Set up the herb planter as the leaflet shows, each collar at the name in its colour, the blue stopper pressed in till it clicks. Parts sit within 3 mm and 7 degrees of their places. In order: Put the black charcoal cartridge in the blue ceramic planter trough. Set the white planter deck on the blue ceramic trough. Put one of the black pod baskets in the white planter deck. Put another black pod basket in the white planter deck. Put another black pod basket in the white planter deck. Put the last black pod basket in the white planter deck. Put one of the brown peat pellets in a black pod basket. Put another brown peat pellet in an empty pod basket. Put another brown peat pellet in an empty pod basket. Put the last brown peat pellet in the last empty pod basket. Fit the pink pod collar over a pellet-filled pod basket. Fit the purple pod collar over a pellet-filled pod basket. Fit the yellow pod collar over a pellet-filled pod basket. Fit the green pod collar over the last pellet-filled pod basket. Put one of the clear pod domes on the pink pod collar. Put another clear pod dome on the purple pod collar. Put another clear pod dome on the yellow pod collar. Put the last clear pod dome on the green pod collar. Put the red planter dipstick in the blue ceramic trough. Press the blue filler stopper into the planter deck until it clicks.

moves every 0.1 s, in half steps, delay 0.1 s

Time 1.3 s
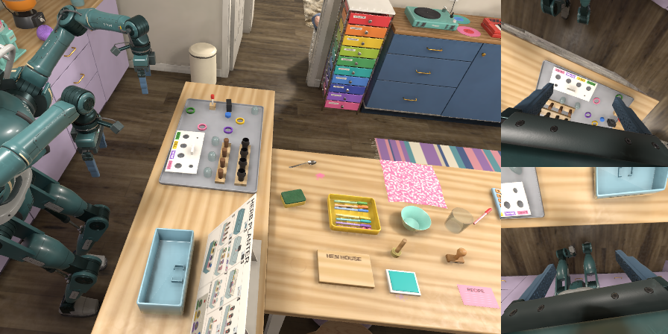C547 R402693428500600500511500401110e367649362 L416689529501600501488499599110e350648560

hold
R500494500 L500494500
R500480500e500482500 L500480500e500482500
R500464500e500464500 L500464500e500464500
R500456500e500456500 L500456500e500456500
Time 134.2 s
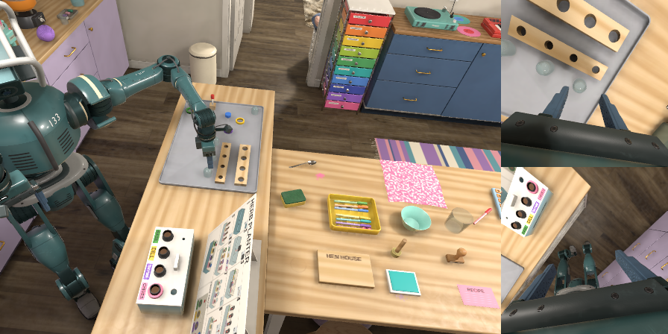C547 R378682364499600500433500426110e306638346 L479750492507600501519499402057e433685551

L523512602500478503500e456504530
L523512602500478503500e459506524
L523512602500478503500e464504521
L521512601500478503500e470504515
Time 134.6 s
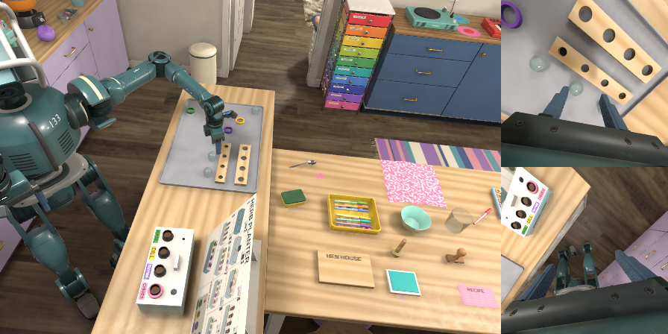C547 R378682364499600500433500426110e306638346 L483753515504600501534500406057e423686558

L521512601500478503500
L521514601500478503500
L521518601500478500500
L521524598500480500500
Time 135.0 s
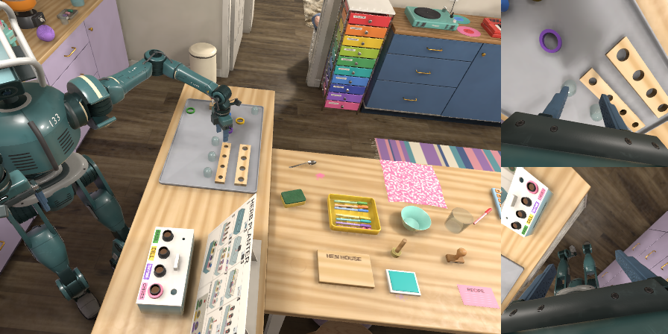C547 R378682364499600500433500426110e306638346 L488756540502600501552500414057e418686562

L520530594499480501500
L518534581499482501500e514510491
L516532569500486500500
L512524549500490500500
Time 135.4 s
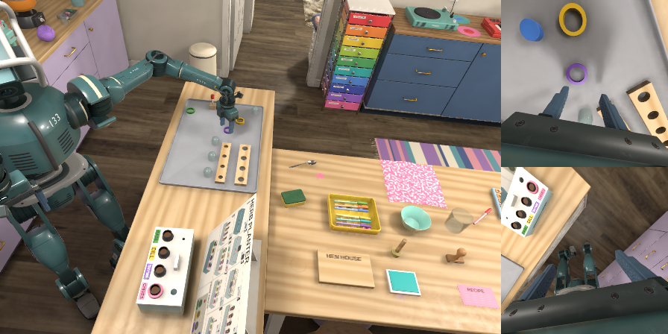C547 R378682364500600500433500426110e306638346 L492762557500600500562500421057e419687561

L506516532501492501500
L505508515
hold
hold
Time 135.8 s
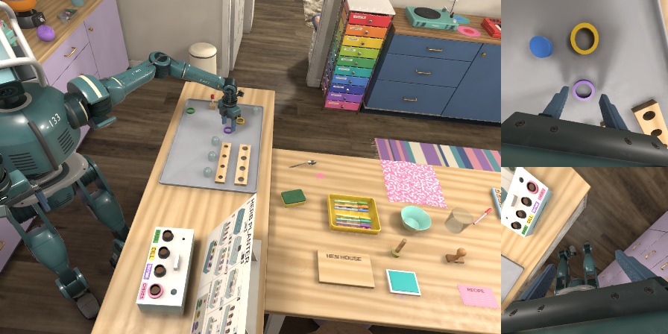C547 R378682364499600500433500426110e306638346 L493765563500600500565501424057e422687559

hold
hold
L499512501499500499500
L497526503
L499528501
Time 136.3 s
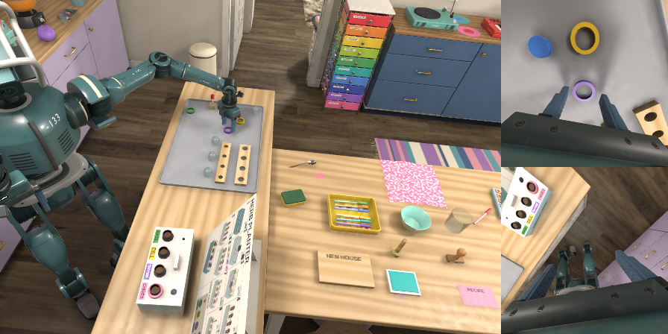C547 R378682364499600500433500426110e306638346 L493767563500600500565500424057e422687559

L500520500500498500500
L500510500
L500504500
hold
